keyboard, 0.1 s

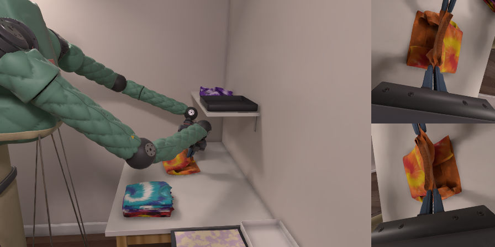R 33 590 1405, -32 89 32, 94 27 20, 4. L 3 588 1563, -18 89 -42, -94 -28 -19, 5. Base. Camera 1472, 1 27 96, 100 -2 0

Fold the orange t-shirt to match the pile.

R> d8 f8 w2 z2 L> d8 f8 w2 z2
